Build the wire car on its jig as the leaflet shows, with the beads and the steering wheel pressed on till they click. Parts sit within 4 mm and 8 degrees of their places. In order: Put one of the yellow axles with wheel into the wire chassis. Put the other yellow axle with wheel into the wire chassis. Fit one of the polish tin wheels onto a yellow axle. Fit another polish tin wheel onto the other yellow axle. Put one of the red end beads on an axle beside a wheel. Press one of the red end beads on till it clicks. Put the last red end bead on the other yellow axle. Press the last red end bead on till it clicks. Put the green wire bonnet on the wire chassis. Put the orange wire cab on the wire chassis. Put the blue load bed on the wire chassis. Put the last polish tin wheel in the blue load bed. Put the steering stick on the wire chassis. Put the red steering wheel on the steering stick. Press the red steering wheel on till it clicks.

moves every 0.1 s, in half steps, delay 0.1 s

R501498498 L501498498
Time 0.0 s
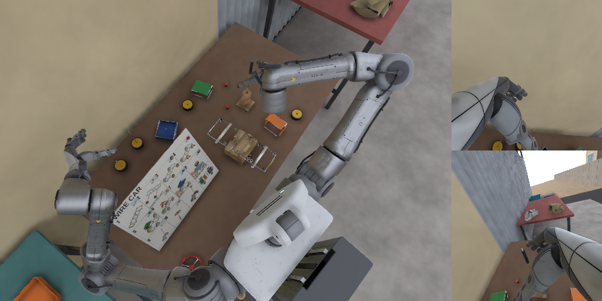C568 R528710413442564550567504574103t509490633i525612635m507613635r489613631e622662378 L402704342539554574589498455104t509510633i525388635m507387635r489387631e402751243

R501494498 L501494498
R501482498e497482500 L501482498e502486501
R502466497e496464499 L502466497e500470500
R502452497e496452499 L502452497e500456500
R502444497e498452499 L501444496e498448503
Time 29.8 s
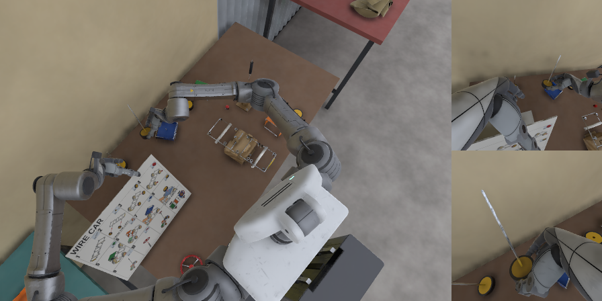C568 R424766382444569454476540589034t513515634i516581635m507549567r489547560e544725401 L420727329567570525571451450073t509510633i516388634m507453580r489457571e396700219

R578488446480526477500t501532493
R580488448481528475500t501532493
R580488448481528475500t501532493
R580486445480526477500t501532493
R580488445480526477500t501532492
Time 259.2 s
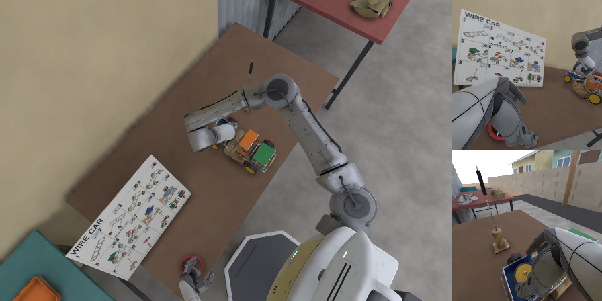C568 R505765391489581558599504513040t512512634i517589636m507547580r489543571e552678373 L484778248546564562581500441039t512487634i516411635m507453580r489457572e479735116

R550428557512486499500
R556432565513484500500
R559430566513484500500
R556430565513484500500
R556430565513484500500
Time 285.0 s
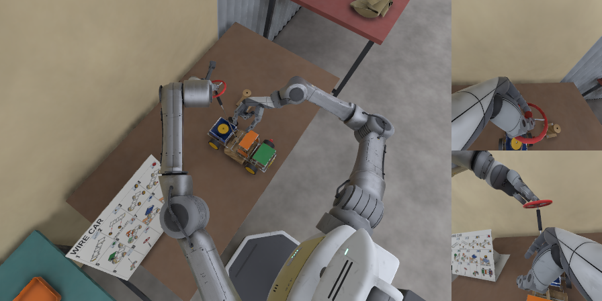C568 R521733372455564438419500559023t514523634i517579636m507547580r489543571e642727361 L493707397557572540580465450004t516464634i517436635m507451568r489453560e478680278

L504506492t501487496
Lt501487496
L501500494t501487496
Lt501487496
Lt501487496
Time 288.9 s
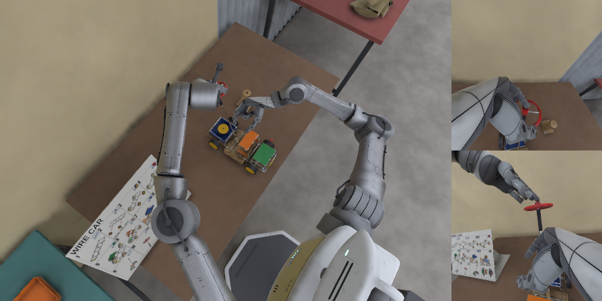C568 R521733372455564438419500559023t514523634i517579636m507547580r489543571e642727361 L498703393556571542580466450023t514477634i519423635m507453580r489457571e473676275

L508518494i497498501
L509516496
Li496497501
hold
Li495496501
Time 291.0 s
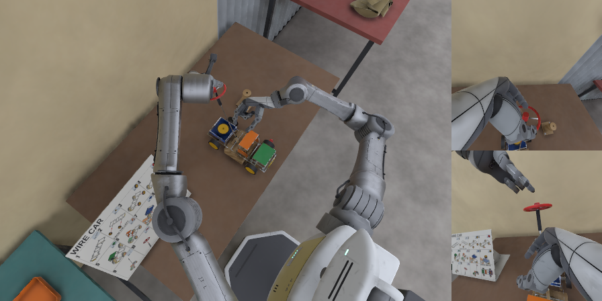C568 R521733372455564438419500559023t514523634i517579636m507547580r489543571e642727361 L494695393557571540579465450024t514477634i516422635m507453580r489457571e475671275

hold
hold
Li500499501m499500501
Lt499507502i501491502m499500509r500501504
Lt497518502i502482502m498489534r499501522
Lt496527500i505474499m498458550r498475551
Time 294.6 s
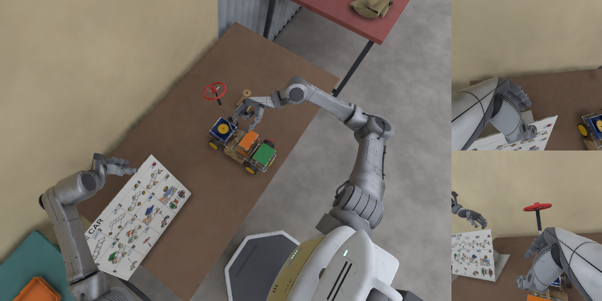C568 R521733372455564438419500559023t514523634i517579636m507547580r489543571e642727361 L421728328566570526571451450040t514477634i525421636m506421636r489420631e431700220

hold
hold
hold
L502498499
hold
hold
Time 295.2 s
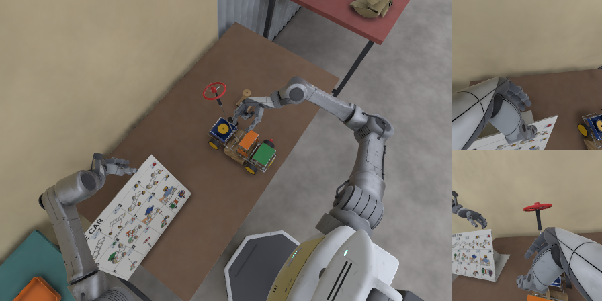C568 R521733372455564438419500559023t514523634i517579636m507547580r489543571e642727361 L421728329567570526571451450040t514477634i525421636m506421636r489420631e431700221

hold
L507512490499498498500
L515526484
L518536481
L518536481
L516532485
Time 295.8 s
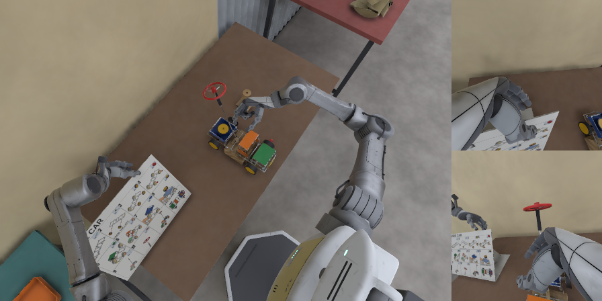C568 R521733372455564438419500559023t514523634i517579636m507547580r489543571e642727361 L424734326567570526571450451040t514477634i525421636m506421636r489420631e430704217

L513524488
L507512492
hold
L500498497
hold
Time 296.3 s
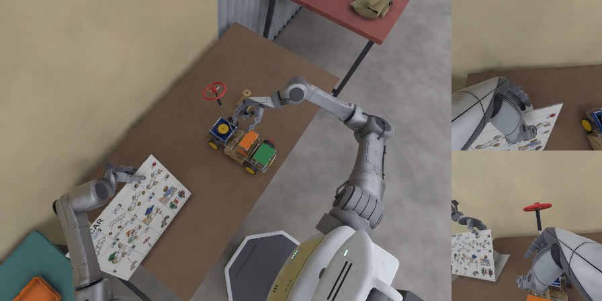C568 R521733372455564438419500559023t514523634i517579636m507547580r489543571e642727361 L426738325567570526571450451040t514477634i525421636m506421636r489420631e430706215

Lt500499500i500502500m500502500r500502500
Lt501495500i500506500m500505500r500505500
Lm500505500
Lt501496500i500506500m500505500r500505500
Lt501496500i500506500m500505500r500505500
Li500506500m500505500r500505500
Lt501496500i500506500m500506500r500505500
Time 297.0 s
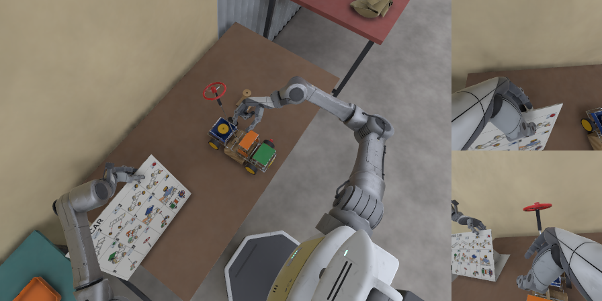C568 R521733372455564438419500559023t514523634i517579636m507547580r489543571e642727361 L426738325567570526571450451025t515471634i525431636m506430636r489428631e430706215

Lt501496500i500506500m500506500r500505500
Lt501496500i500506500m500506500r500505500
Lt501496500i500506499m500506499r500505500
Lt501496500i500506499m500506499r500505500
Lt501496500i500506500m500505500r500505500
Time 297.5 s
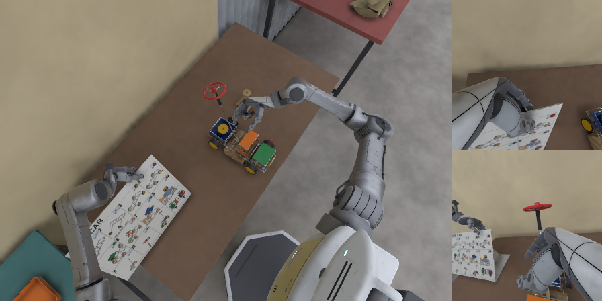C568 R521733372455564438419500559023t514523634i517579636m507547580r489543571e642727361 L426738325567570526571450451009t516465634i525440635m506439635r489436631e430706215

Lt501496500m500504500r500505500
Lt501496500i500501500m500504500r500505500
Lt501496500i500499499r500504500
Lt500496499i499504499m500501500r500504500
Lt501486495i498510497m500504498r500505500
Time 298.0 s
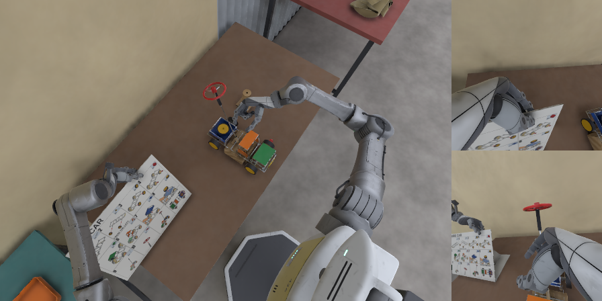C568 R521733372455564438419500559023t514523634i517579636m507547580r489543571e642727361 L426738325567570526571450451001t517461634i525443635m506444636r489444632e430706215

Lt502477490i497515494m499507496r500504498
Lt503473488i496516493m499508495r500506497
L504498499t503473488m499508495
L518498514t503473488i497516493m500508496r500504498
L534498529t502474488
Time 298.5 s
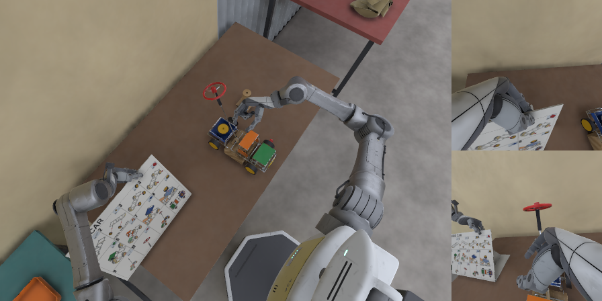C568 R521733372455564438419500559023t514523634i517579636m507547580r489543571e642727361 L426738325567570526571450451000t517459634i520446635m506445635r488445631e431706216

L547498540t502474489
L551498545t502474489
L553498545t502474489
L552498543t502474488
L552498543t501474488e520502550
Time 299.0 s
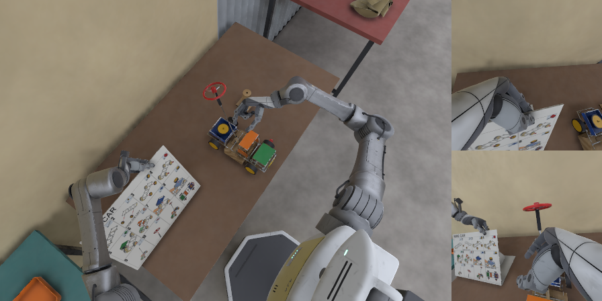C568 R521733372455564438419500559023t514523634i517579636m507547580r489543571e642727361 L438738336567570526571450451000t517459634i522446635m506445635r488445631e434705226

L552498546t501474489e522500553
L552498546t501474489e524500552
L551498545t501474489
L547498540t501474489
L541498535t501474488
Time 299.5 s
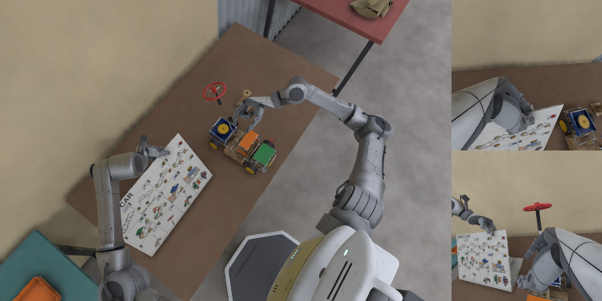C568 R521733372455564438419500559023t514523634i517579636m507547580r489543571e642727361 L451738349567570526571450451000t517459634i522446635m506445635r488445631e439705237

L527498520t501474488
Lt500474489
Lt500474489
Lt500474489
R504498495 Lt500480492i499513494m500505497r500503499
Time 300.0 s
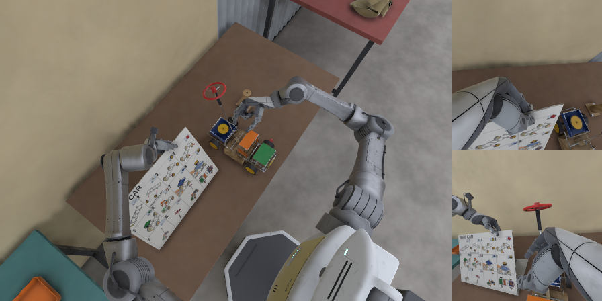C568 R521733372455564438419500559023t514523634i517579636m507547580r489543571e642727361 L455738353567570526571450451000t517459634i522446635m506445635r488445631e440705240

R516498485 Lt500493498i500504499m500502499r500501500
R532498473 Lt500501500i500499500m500499500r500499500
R547498463
R555498457 Li500499500m500499500r500499500
R552498459 Lt500499499i500497500r500498500
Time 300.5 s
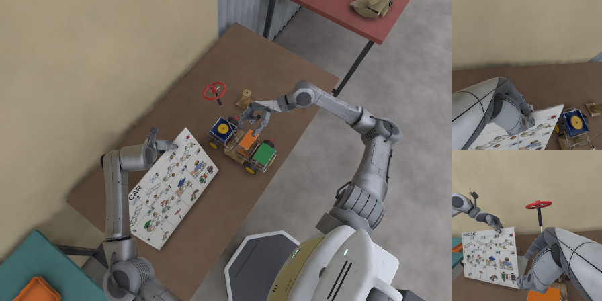C568 R529733366455565439420500559023t514523634i517579636m507547580r489543571e651726355 L455739353567570526571450451001t516463634i522446635m507444635r488444631e440705240

R541498467 L499494498t500501499i500494500m500497500r500496500
R523498480 L491476504t499505499i500487499m500491500r500492500
L480458510t498510500i501482499m500488500r500490500
L477448512t498511501i502485500m500487501r500489500
L478450511t499507501m500491501r500490500
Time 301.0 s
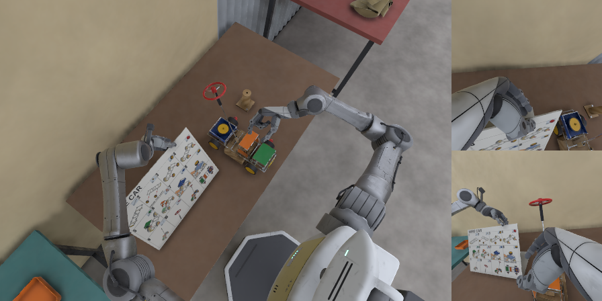C568 R535733362455564438419500559023t514523634i517579636m507547580r489543571e656727350 L452732355567570526571450451026t515472634i523429635m507431635r488432631e441700243

L486466505t500502500i502498500m500495500
Lt500499500
Lt500498500i501500500
L500498497
hold
hold
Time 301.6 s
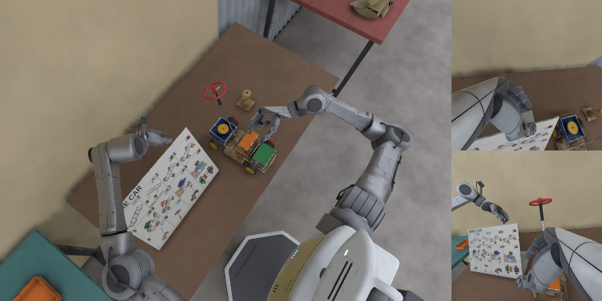C568 R535733362455564438419500559023t514523634i517579636m507547580r489543571e656727350 L450728356567570526571450451030t515472634i525427635m507426635r488426631e442697244

R502498496
hold
hold
hold
hold
hold
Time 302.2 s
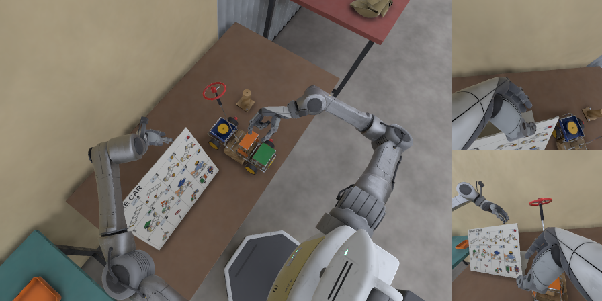C568 R535733362455564438419500559023t514523634i517579636m507547580r489543571e656727350 L450728356567570526571450451030t515472634i525427635m507426635r488426631e442697244

hold
hold
hold
hold
hold
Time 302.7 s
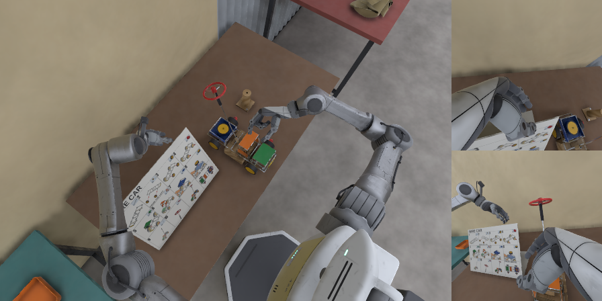C568 R535733362455564438419500559023t514523634i517579636m507547580r489543571e656727350 L450728356567570526571450451030t515472634i525427635m507426635r488426631e442697244

done
